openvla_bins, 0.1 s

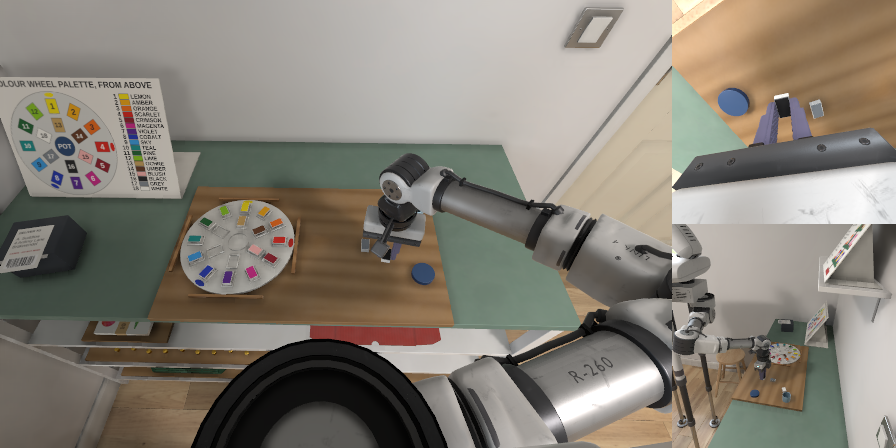R 111 61 697, 0 60 80, -98 -18 13, 18. Base. Head -7 53. Camera 669, 0 -60 -80

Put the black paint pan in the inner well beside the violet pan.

110 127 127 128 127 126 0 128 128 128 128 128
